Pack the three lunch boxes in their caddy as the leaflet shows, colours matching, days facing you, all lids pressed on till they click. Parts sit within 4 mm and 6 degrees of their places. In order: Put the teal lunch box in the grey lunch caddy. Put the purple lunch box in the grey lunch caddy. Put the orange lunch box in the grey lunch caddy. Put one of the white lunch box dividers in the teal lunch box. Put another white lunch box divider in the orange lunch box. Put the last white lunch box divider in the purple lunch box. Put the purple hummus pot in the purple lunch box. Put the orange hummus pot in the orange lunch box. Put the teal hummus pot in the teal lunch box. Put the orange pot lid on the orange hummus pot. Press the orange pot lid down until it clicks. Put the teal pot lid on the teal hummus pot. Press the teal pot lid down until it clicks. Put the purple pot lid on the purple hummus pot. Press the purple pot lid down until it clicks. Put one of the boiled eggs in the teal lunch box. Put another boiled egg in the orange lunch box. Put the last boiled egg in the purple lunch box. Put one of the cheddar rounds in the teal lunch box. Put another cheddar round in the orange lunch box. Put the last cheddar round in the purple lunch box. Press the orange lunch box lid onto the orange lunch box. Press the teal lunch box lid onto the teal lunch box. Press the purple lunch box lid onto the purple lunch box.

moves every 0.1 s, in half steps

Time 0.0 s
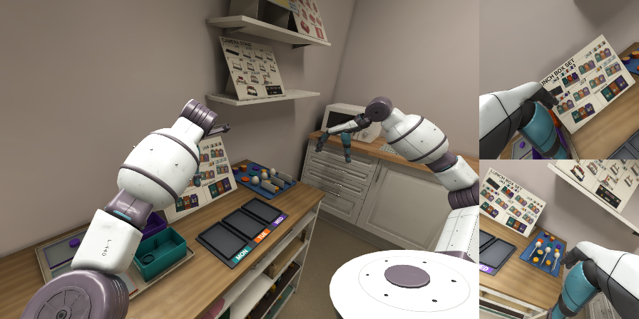C524 R611585475501600500435501576119t521486652i530630654m506630655e709591403 L458591418500600500566500425119t521514652i530370654m506370654e443594304

hold
R500496500 L500496500
R500490498e502488498 L502488498e501506510
R502480496e505478494 L502478498e502506516
R502470496e505466492 L502470498e506496515
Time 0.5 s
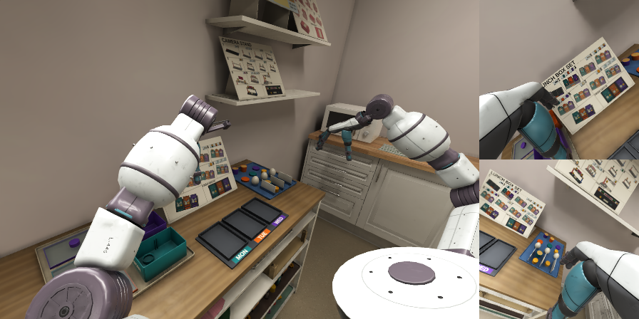C524 R611582475501600500435501576119t521486652i530630654m506630655e709588403 L459587418501600500566500425119t521514652i530370654m506370654e444595306

R502462498e505456490 L502464498e509486511
R502454500e505444488 L500454498e511476509
R500448498502500500500e503440488 L500448498e513470509
R500446498e501438488 L502446498e515468512
R500450500e501442490 L500450500500500502500e513468509
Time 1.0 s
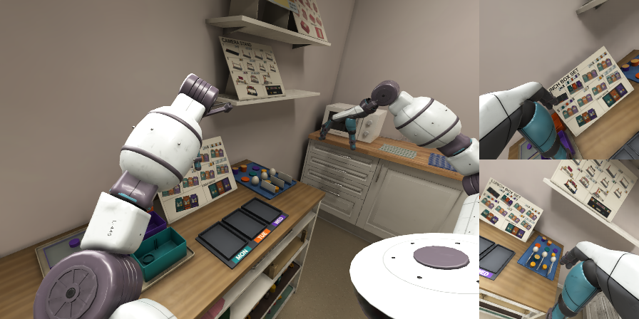C524 R612570474501600500435500576119t521486652i530630654m506630655e710573400 L459575417501600500566500425119t521514652i530370654m506370654e447588309

R502456502e503446490 L500456502e512468505
R500460500e503450492 L500458502e510468503
R500462500e503452492 L500462500e510468501
R500464500e503454494 L500464500e508470501
R500460500e503452494 L500462500e508470501
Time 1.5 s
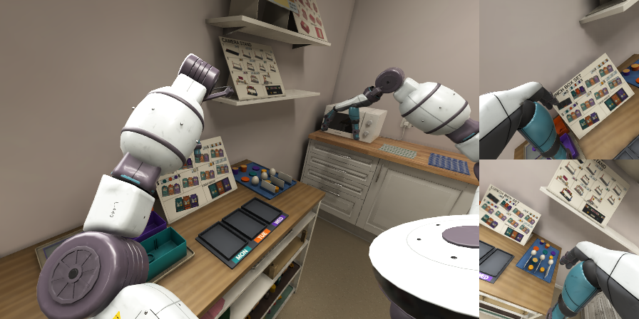C524 R612557474501600500435500576119t521486652i530630654m506630655e710559398 L459563417500600500566500425119t521514652i530370654m506370654e450579311

R500456500e503448492 L500456500e510464503
R500456500e501448492 L500454500e510464503
R500458500e501452494 L500458500e510466503
R500458502e501452494 L500460502e510468503
R498456502e501450494 L498458502e510466503
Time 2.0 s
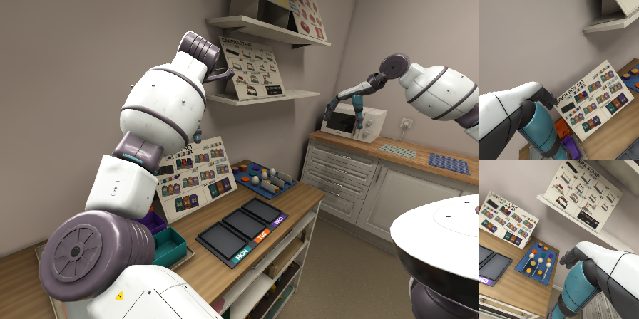C524 R612547474501600500435500576119t521486652i530630654m506630655e710545396 L459552417500600500566500425119t521514652i530370654m506370654e453570312

R498456502e499450494 L500456502e510464503
R500460500e500456496 L500460500e508468503
R500460500e500456496 L500458500e508468503
R500458500e501454494 L500458500e508466503
R500458500e501454494 L500460502e510468505
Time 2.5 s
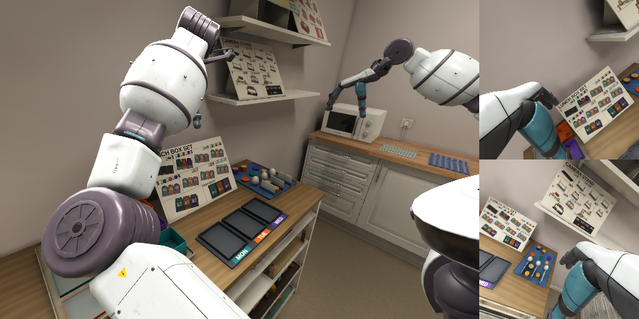C524 R612534475501600500435500576119t521486652i530630654m506630655e710532395 L459540417500600500566500425119t521514652i530370654m506370654e455560313

R500458500e500454496 L500458500e510468505
R500456502e498454496 L500456500e510466505
R500458502e498456496 L500458500e510468505
R500462500e500458496 L500462500e510470505
R500460500e500456496 L500462502e510470505
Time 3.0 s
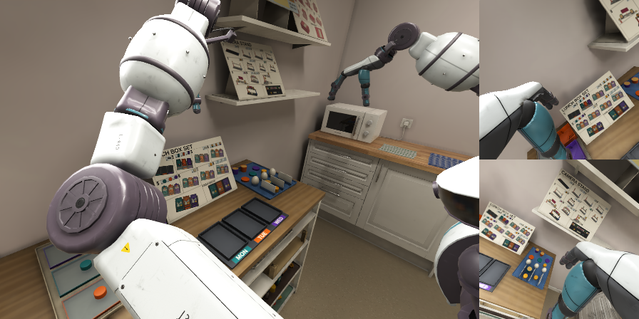C524 R612523475501600500435500576119t521486652i530630654m506630655e710520393 L459529417500600500566500425119t521514652i530370654m506370654e458551315

R498460500e500456496 L500462502e509470507
R498466502e500458498 L498466502e509474507
R500474502e502464498 L498474502e508482505
R500484502e502476500 L498484502e507492509
R500494502498500500500 L500496502e507504511
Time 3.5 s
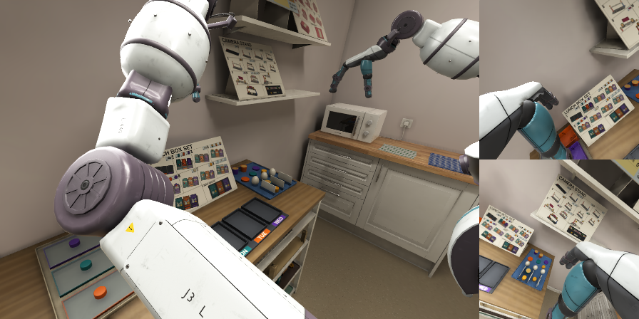C524 R611516475501600500435500576119t521486652i530630654m506630655e710510393 L458522418500600500566500425119t521514652i530370654m506370654e460546316

R500500502 L500502502500500498500e503508506
Le502500504
hold
R500496498
hold
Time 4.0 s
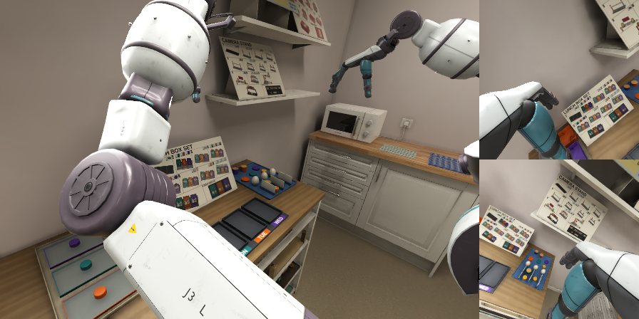C524 R611516475501600499435501576119t521486652i530630654m506630655e709510393 L458522418501600500566500425119t521514652i530370654m506370654e461547317

B501498500
B503495502
B506489504
B509483506
B512478507
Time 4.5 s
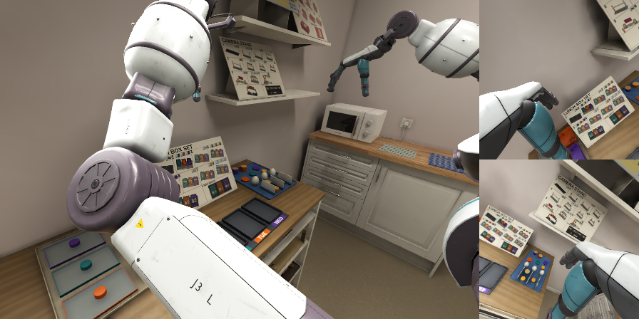C524 R610516480501600500434501575119t521486652i530630654m506630655e710510399 L458522421501600501567500426119t521514652i530370654m506370654e462547320

B514474508
B516470509
B518467511
B520465512
B520464512
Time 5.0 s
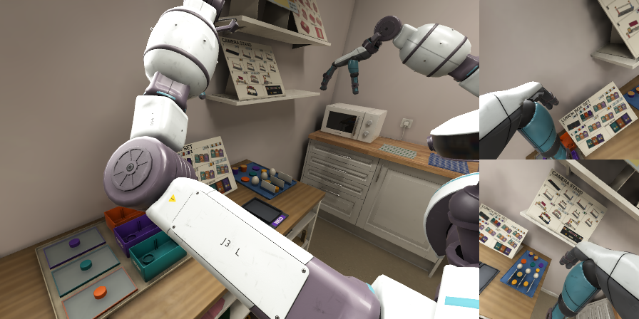C524 R609516497501600500431501573119t521486652i530630654m506630655e711510420 L459522432501600501570500428119t521514652i530370654m506370654e466547332

B520464512
B520464512
B520465511
B518467510
B516470510
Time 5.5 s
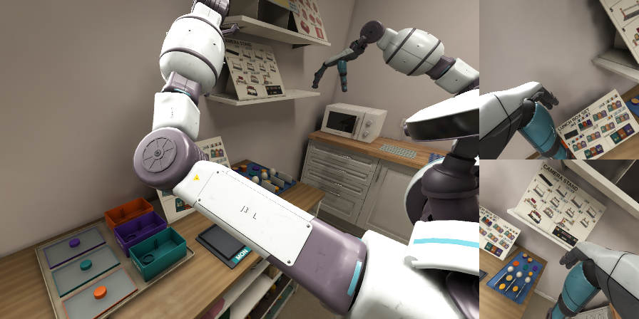C524 R607516519501600499428501569119t521486652i530630654m506630655e712510444 L460522448501600500573500431119t521514652i530370654m506370654e471547347

B514474509
B512478507
B510483506
B507488504
B503494502
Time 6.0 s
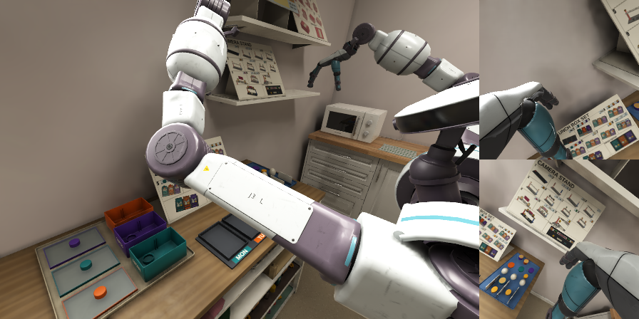C524 R605516530501600499426501568119t521486652i530630654m506630655e712510459 L459522455501600500574500433119t521514652i530370654m506370654e473547355

hold
hold
hold
R500502500
R503506506
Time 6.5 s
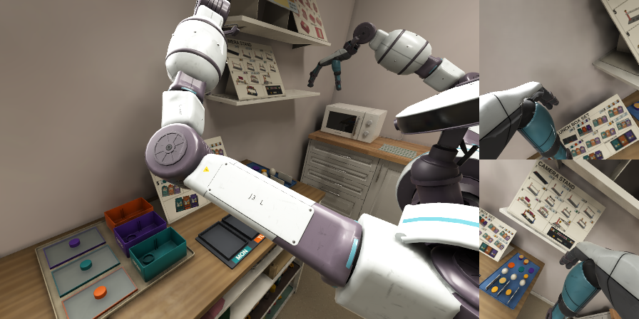C524 R605516529501600500426501568119t521486652i530630654m506630655e712510459 L459522454501600501574500433119t521514652i530370654m506370654e473547355

R509510509498502500500
R515510508498504500500
R521512506500504500500e515510495
R525516509500506500500e517512494
R527522511500506502500e519518496
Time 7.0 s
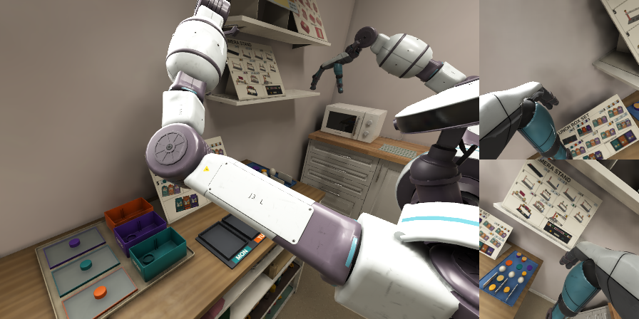C524 R610520531501600499429501571119t521486652i530630654m506630655e714512459 L459522454501600501574500433119t521514652i530370654m506370654e473547355

R529528513498506502500e520522498
R533532515498508500500e520524498
R535536516498510500500e522528498
R535540516498508502500e522532498
R535542516498508502500e522532498
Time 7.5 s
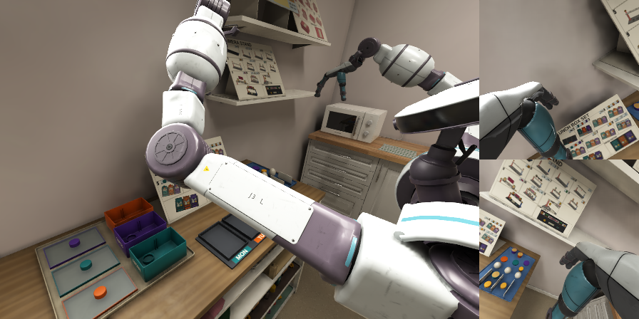C524 R618529536499600497435502576119t521486652i530630654m506630655e721520458 L459522455501600501574500433119t521514652i530370654m506370654e473547355

R533550514496508500500e520534500
R531554513496508500500e522540500
R527560513496508502500e520544502
R521562512496508502500e518546504
R517564512496508500500e515548506
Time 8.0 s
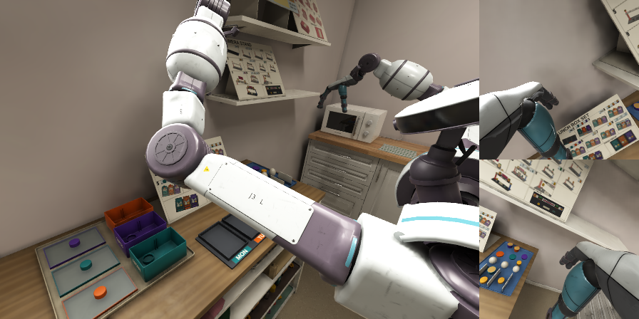C524 R625545539497600493441504580119t521486652i530630654m506630655e727532458 L459522455501600500574500433119t521514652i530370654m506370654e473547355

R511566509496506500500e511548507
R503570506494504501500e509552509
R496572504494504501500e505550511
R488570501e501554514
R480570498496502500500e496552516
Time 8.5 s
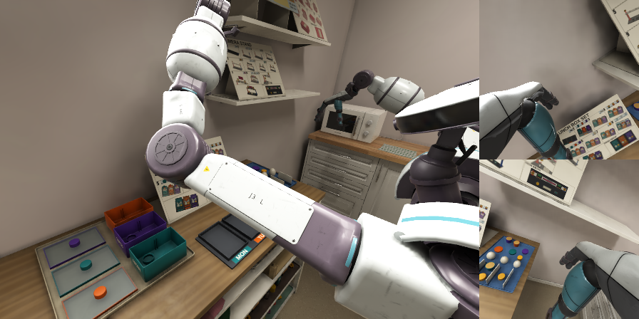C524 R625562540496599489444506582119t521486652i530630654m506630655e729546461 L459522455501600500574500433119t521514652i530370654m506370654e473547355

R470566495496500500500e492550517
R465566492e488554521
R457562489498498500500e484552522
R449558487498496500500e479546524
R445556484498496500500
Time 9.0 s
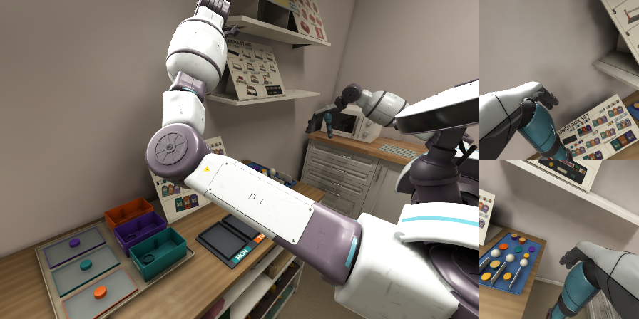C524 R614580537496599486442509581119t521486652i530630654m506630655e725559467 L459522455501600500574500433119t521514652i530370654m506370654e473547355

R440548482500494500500
R438544479500494500500
R434540475502494500500e469532527
R432534475502492500500e469514523
R431528471504492500500e465512524
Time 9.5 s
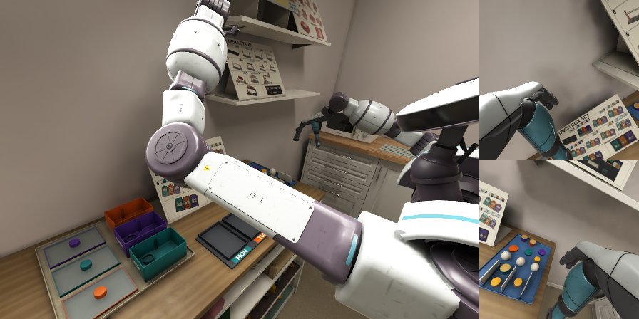C524 R599590532497599487438508578119t521486652i530630654m506630655e716569473 L459522455501600500574500433119t521514652i530370654m506370654e473546355

R431528469504492498500e465516524
R435522471504492498500e463514524
R438514473504492498500e463508522
R441514472504492498500e466506521
R445510470506492501500e466504519
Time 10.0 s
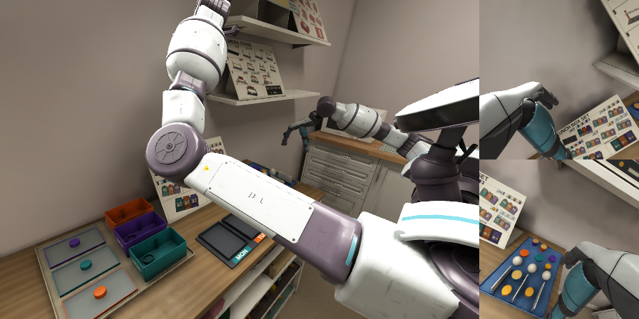C524 R582595524499600491433506574119t521486652i530630654m506630655e706572480 L459522455501600500574500433119t521514652i530370654m506370654e473546355

R449508470506492501500e470506517
R453506473506494501500e472502515 L500500500
R458504476506494499500e474496513
R462502478504494498500e472494513
R466502480504494500500e475496511
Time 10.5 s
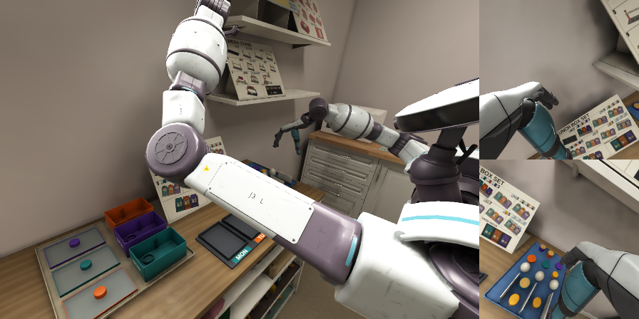C524 R570597517500600496428503570119t521486652i530630654m506630655e698572484 L459522455501600500574500433119t521514652i530370654m506370654e473547355

R472502481504496500500e483498508
R478500484504496500500e485498506
R481500488e485496506
R487500493502498500500e489496505
R492500495
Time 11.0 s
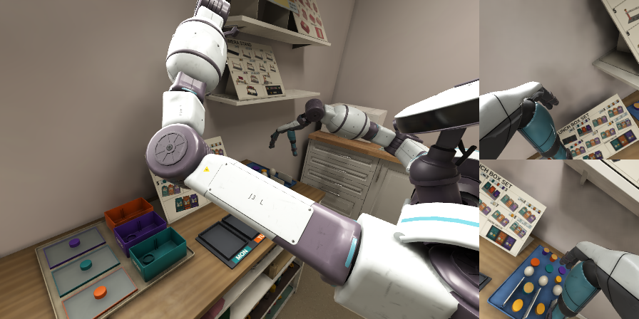C524 R564597514501600499426501568119t521486652i530630654m506630655e694572486 L459522455501600500574500433119t521514652i530370654m506370654e473547355

R496498498
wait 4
Ri502500500m501500500
Ri503500500m502500500
Ri503500500m503500500
hold
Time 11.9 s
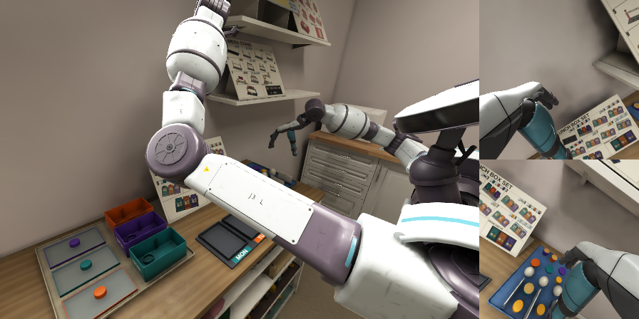C524 R563597513500600499426501567119t521486652i533629654m508630655e694572486 L459522455501600500574500433119t521514652i530370654m506370654e473547355

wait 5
Li502500500m501500500
Li503500500m502500500
Li503500500m503500500
hold
hold
hold
hold
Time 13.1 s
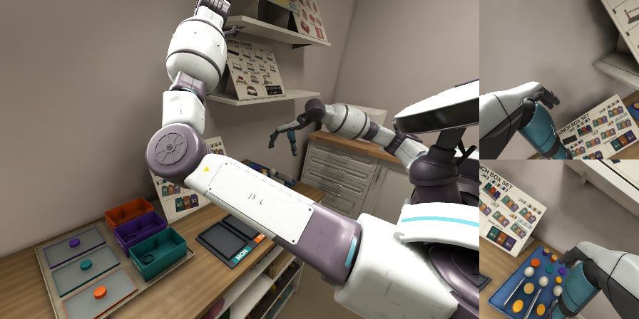C524 R563597513500600499426501567119t521486652i533629654m509630655e694572486 L459522455501600500574500433119t521514652i533371654m509370654e473547355

R496490504t500501500i500496501m500499500 L499488492t500499500i500504501m500501500e495482487
R491482507500498498500t500504501i500493501m500495500 L496476481t500496501i500507501m500505500
R482488514t500507501i500490500m500492500e487496507 L489478455498500502500t500495501i500507500e478460441
R476508520t500509501i500490500m500490500e475510511 L483498432t500493501i500504500m500505500e461464407
R474526521500498500500t500511500i500490500m500490500 L474500403498500504500m500505500e457460377
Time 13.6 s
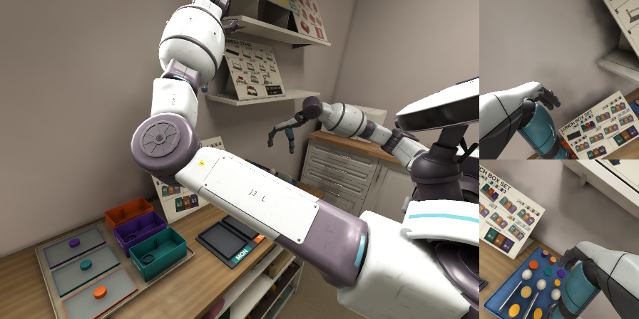C524 R560595517501600499426501567105t522494653i533617655m509622654e690571487 L458518446499600499574500433110t522508653i533379654m509375654e469539343

R478544514t500511500i500490500m500489500 L470512386496500504500t500494501i500503500m500503500e459460353
R484548514502498500500t500510500i500490500m500489500 L472518384496500504500t500499500i501500500m500501500e468460350
R489554511t500510500i500490500m500489500 L477538393496500502500m500501500e473494372
R489556513502498500500t500511500i500490500m500490500 L481560412496500502500
R487556513500496500500t500511500i500489500m500490500 L481582430494500501500
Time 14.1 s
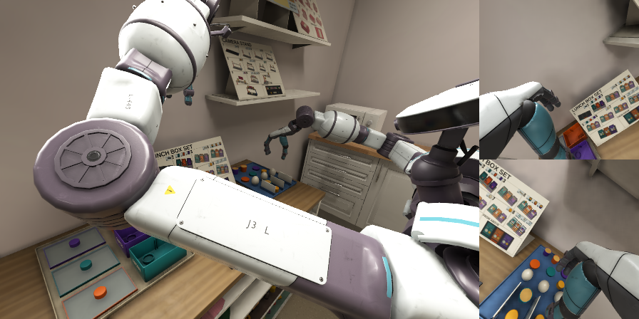C524 R556608520501600500424501565071t522511653i533601655m509604654e687576488 L452527418495600495574501433105t522504653i534379655m509379654e461537309

R487552511t500511500i501489500m500489500 L482602446494500501500
R493546505t500510500i501489500m500489500 L485616452494500503500e485560432
R498526502t500509500i500490500m500489500 L491622455494498503500e487560430
Rt500509500i500490500m500490500e504500498 L493622455496500504500e493558433
Rt500509500i500493500m500490500 L492624457494500503500e497558435
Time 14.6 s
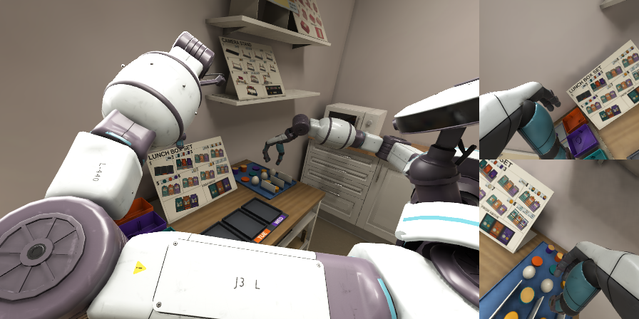C524 R554618521501600499423501564038t522527653i534584655m509587655e686578488 L448557405491599491574501433105t522504653i534379655m509379654e457553290

Rt500510500i500494500m500490500 L490624459494500503500e501554438
Rt500510500i500495500m500495500 L490624461496500504500e504552438
Rt500504500i500497500m500496500 L490624459496500504500e507550436
Rt500503500 L490622457496500504500e509550437
Rt500503499i499498499m500497499 L490622457494500503500e510548441
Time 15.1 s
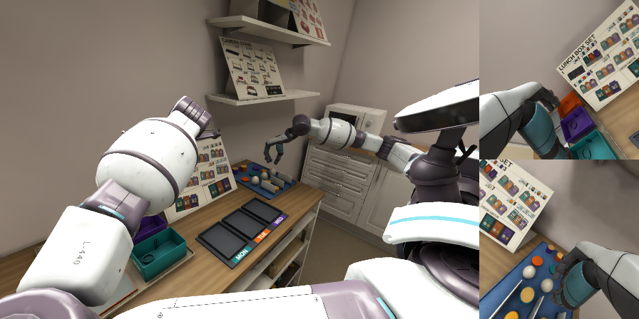C524 R554618521501600499423501564019t522537653i534577655m509577655e686579488 L445590393487598486575500433105t522504653i534379655m509379654e459567273

R500496500t500501500i499500500m500499500 L490620459494500503500e512540443
Rt500501500i500501500 L490622459496500504500e516536447
Ri501501500m500501500 L492614461496500504500e515534453
L493598467
L496580477498500502500
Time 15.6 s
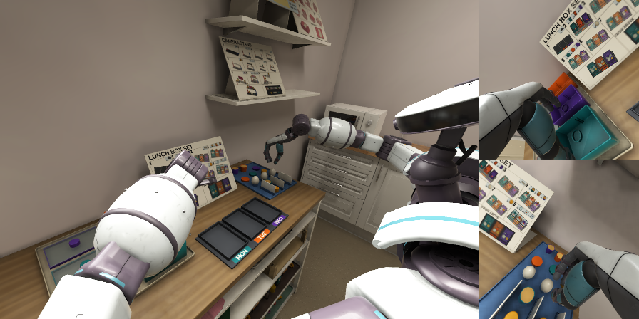C524 R554618521501600499423501564017t522539653i534577654m509577654e686578488 L443621382484597481575500433105t522504653i534379655m509379654e463577260

L497556488
L500532496
hold
hold
hold
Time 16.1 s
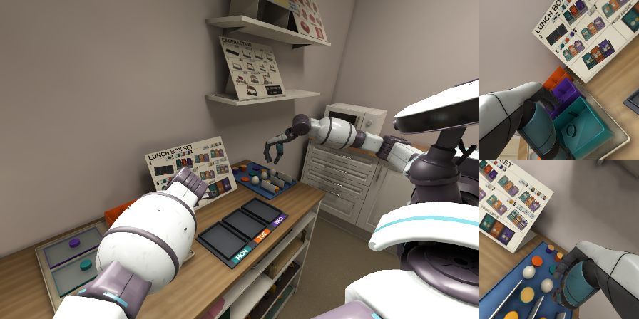C524 R554617521501600499423501564017t522539653i534577654m509577654e686578488 L443629381483597481575500433105t522504653i534379655m509379654e463579258

hold
hold
L498500502
hold
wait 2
L502514502
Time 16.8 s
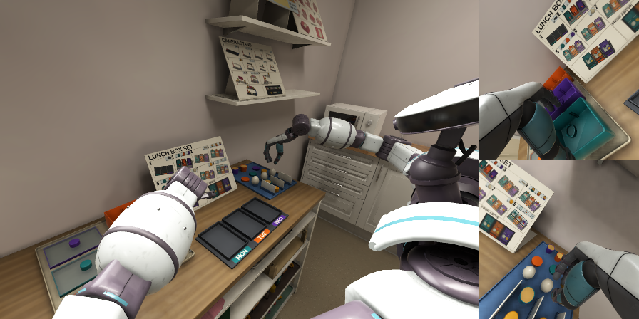C524 R554617521501600499423501564017t522539653i534577654m509577654e686578488 L443629381483597481575500433105t522504653i534379655m509379654e463580258

L502530504
L500540504
L500540502
L500534500
L500526500
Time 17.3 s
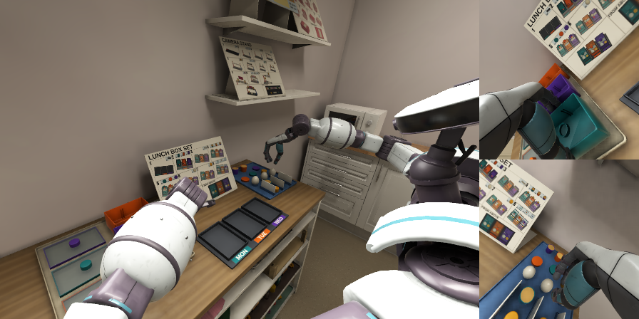C524 R554617521501600499423501564017t522539653i534577654m509577654e686578488 L443637382483597481575500433104t522504653i534379655m509380654e464583259

L502516500
L500510500
Lm501497500
Lt499499500i499502500m501501500
Lt499495500i499505500m501505500
Li500505500
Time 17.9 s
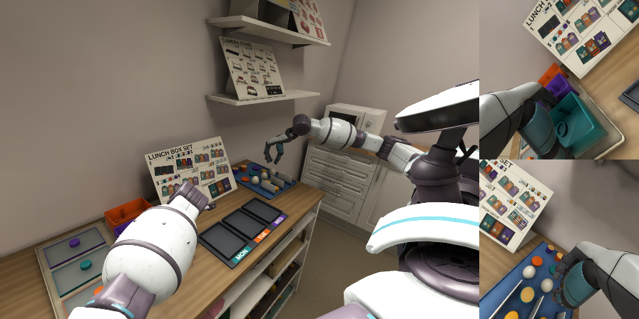C524 R554617521501600499423501564017t522539653i534577654m509577654e686578488 L443639382482597481575501434101t521504653i534380655m509383654e464584259

Lt500499500i500505500m500501500
Lt500497500i500501500m500502500
Lt500487501i500505501m500506500
Lt501477501i499509501m500511500
Lt501475501i499512501m500513500
Lt501475500i499513500m500514499
hold
Li500512501
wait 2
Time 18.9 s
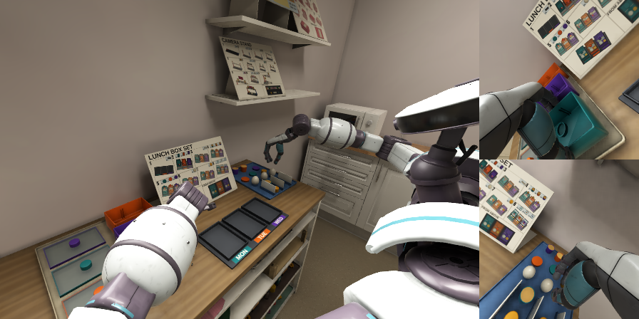C524 R554617521501600499423501564017t522539653i534577654m509577654e686578488 L443639382482597482575501433094t522500653i534385655m509385654e464584259

L500482500t500477501i499511501m500512500
L504462502498496498500
L513460507500486498500
L529470513500474500500t500475500i499512500m500513499
L544480523498460500500
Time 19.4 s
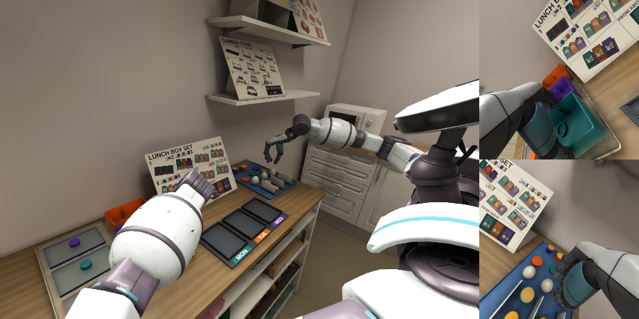C524 R554617521501600500423501564017t522539653i534577654m509577654e686578488 L447632383486597480583501444094t521500653i533385654m509385654e462583263

L555482530498448500500
L563482535498442500500e481510621
L563482535496442500500e483484625
L553484528496452502500e485454603
L542490523496462502500t500477500i500511501m500512499e487422581
